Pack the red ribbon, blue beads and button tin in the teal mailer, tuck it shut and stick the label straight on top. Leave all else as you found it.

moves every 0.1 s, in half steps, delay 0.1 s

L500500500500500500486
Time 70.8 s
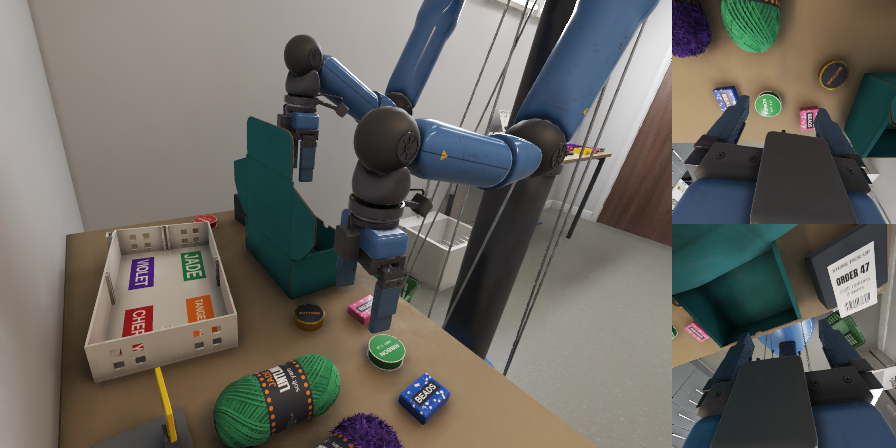C524 R484552427500600500459500591094e540518478 L516574344500600500459500591094e584520387

L505498496500506500500
L512494491500516500500
L517490488500526500500
L521488483500532500500
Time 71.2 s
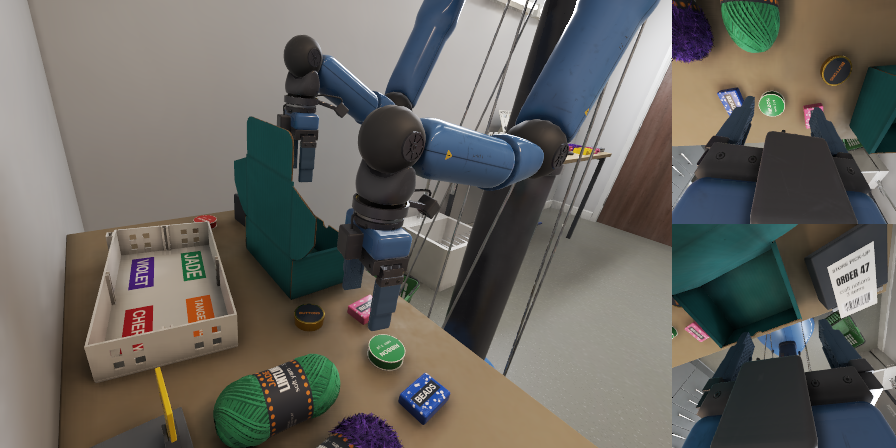C524 R484552427500600500459500591094e540518477 L519573343500600500470500595080e585520387

L521488479500534500500
L523490480500536500500
L522490481500536500500
L522490481500534500500
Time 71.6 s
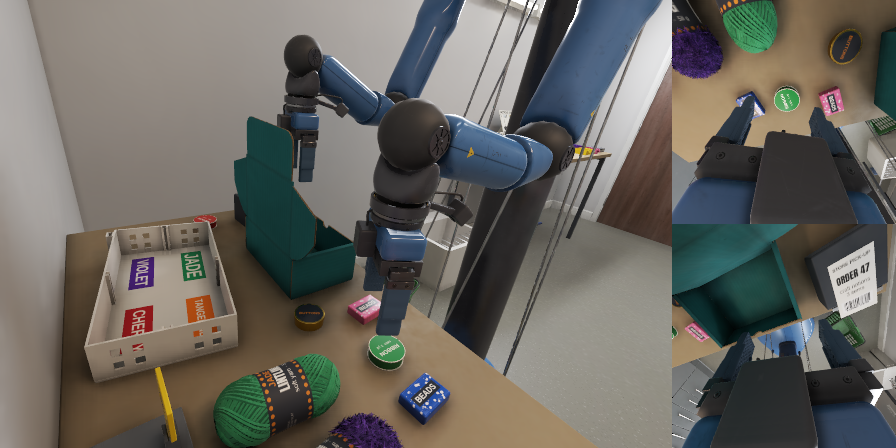C524 R484552427500600500459500591094e540518477 L523571338500600500497500600080e587521386

L523488480500534500500
L522488481500536500500
L522488481498536499500
L522488481498534499500
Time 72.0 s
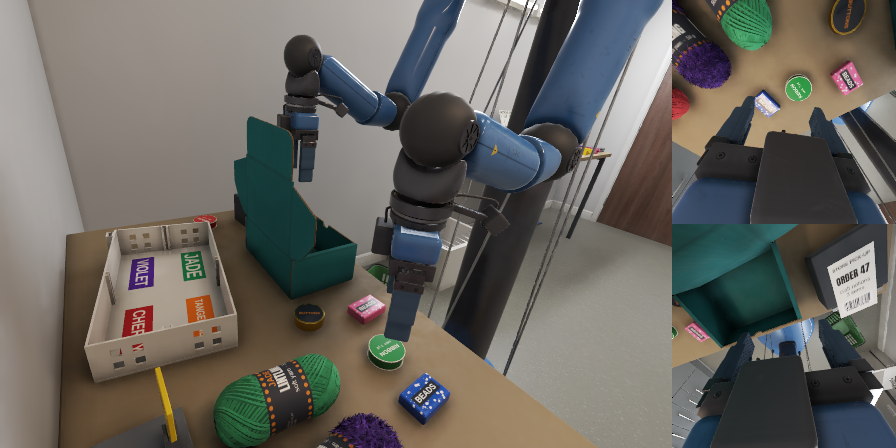C524 R484552427500600500459500591094e540518477 L528568334500600500524500597080e589521385

L523488480500534500500
L523490480500536500500
L523490480500536500500
L522488481500534500500
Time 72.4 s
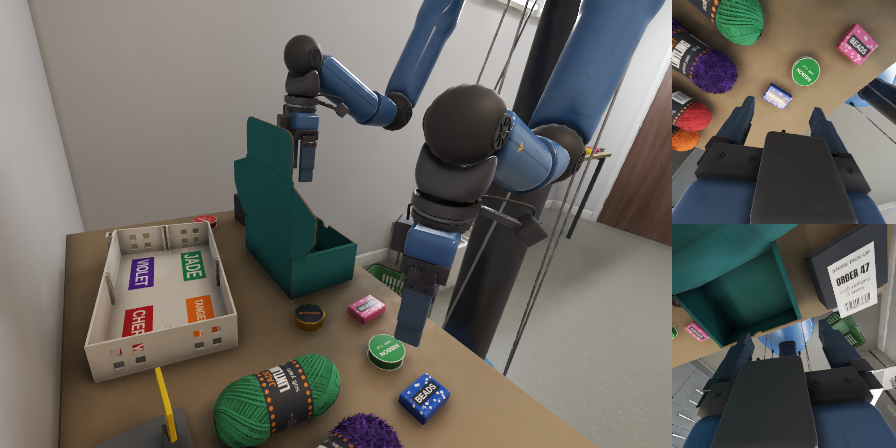C524 R484552427500600500459500591094e540518477 L533566329500600500550500587080e591521384

L522488481500534500500
L522488481500534500500
L521490483500530500500
L515492486498524499500
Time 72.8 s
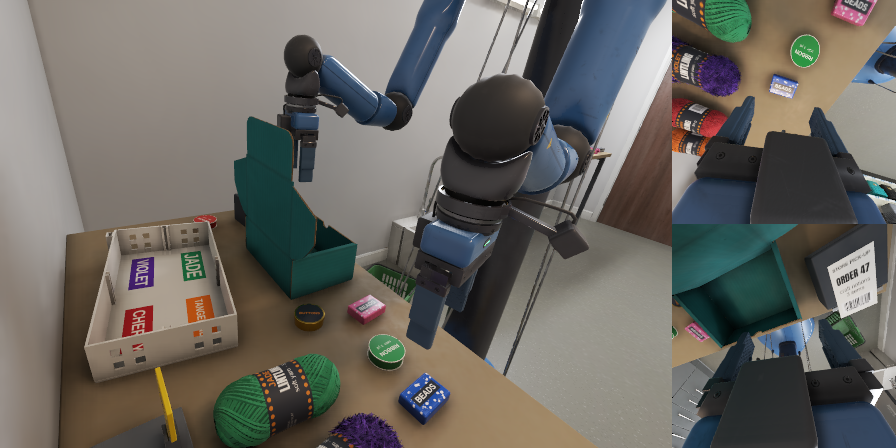C524 R484552427500600500459500591094e540518477 L538564325500600500570500572080e592521382

L509494492498514499500
hold
hold
hold
R500504500 L499506502
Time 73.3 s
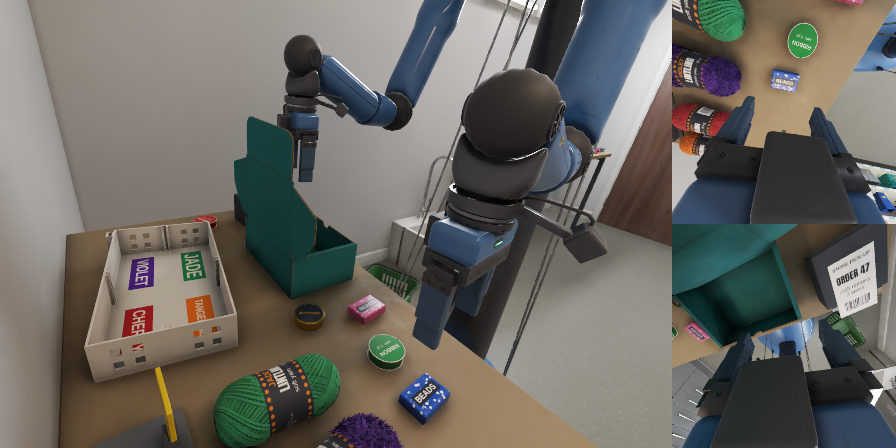C524 R484552427500600500459500591094e540518477 L539563324500600500574500567080e592521382

R502518501e500518500 L500520500e500518500
R502534501e500536500 L502536501e500536500
R500542500e500544500 L500542500e500544500
R498540499e500542500 L498538499e498542499
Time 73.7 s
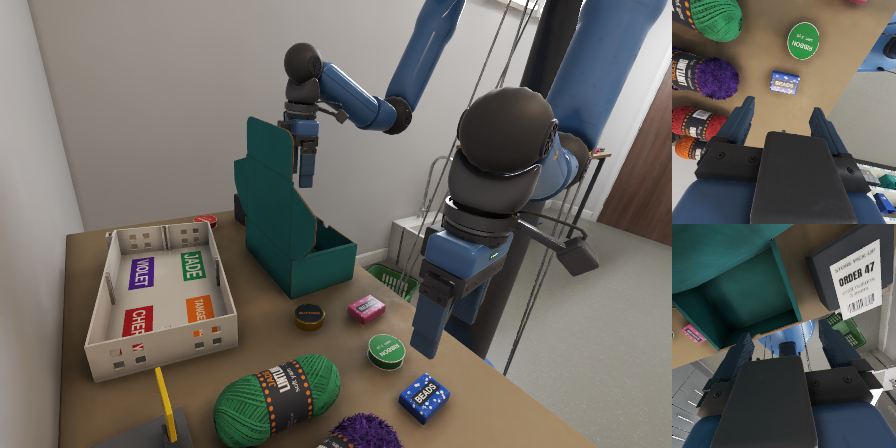C524 R484558427500600500459500591094e541525478 L539569324500600500574500567080e592528382

R500530500e498536499 L500530500e498536499
R500514500e498518499 L500514500e500520500
hold
L502498501
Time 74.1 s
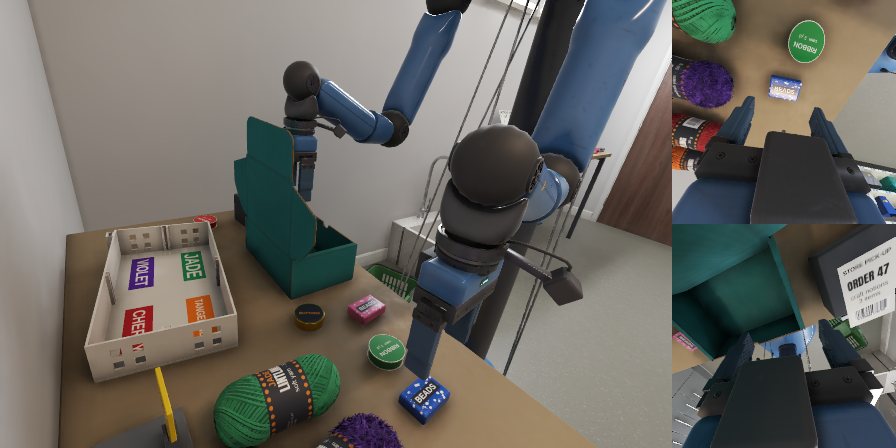C524 R484563426500600500459500591094e540529477 L539574324500600500574500567080e592532382

R502500501
hold
R499500502500500500482 L500504500
R480504513499498502500 L502524501502502501500
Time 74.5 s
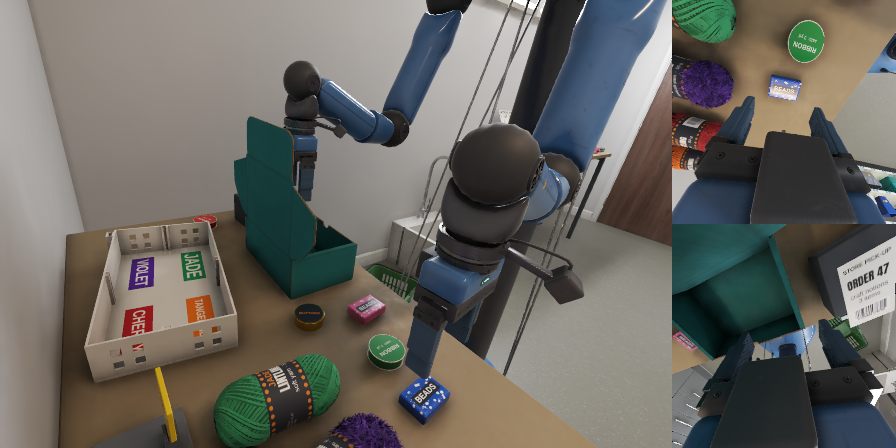C524 R484563427500600500459500591094e540529478 L539574324500600500574500567080e592532382

R457508527496496505500 L500544503502504501500
R437512540495494506500 L500550503500504500500
R425514549494492508500 L500544503
R418514551493492510500 L500528503
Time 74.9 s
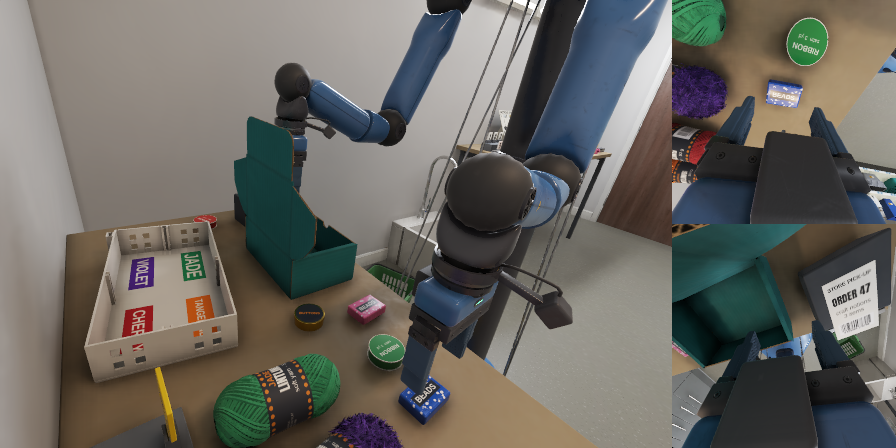C524 R473565433497600497456501590076e537529481 L539583325500600500576500565080e593533383

R417516550494492511500
R417514547496492509500 L500500500
R416512544496492509500
R412514533494490511500
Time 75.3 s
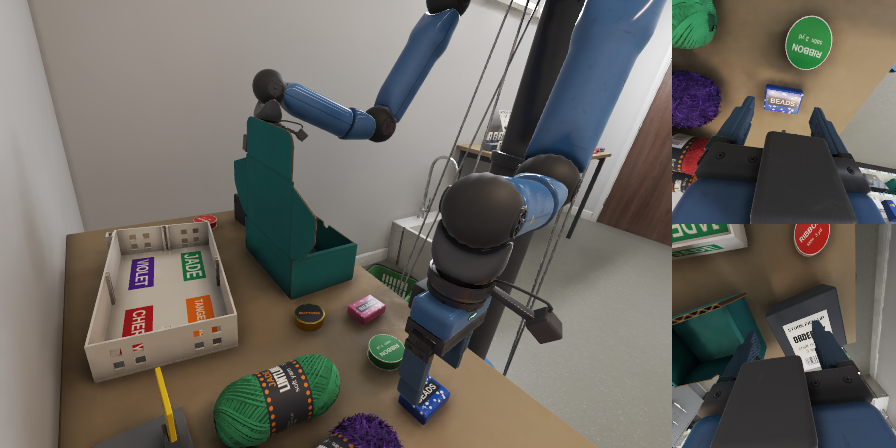C524 R452569445490599492449502586076e529526484 L539586325500600500576500565080e593533383

R407514520495490514500
R407512497495492514500
R410514477495494514500
R425532466494494511500
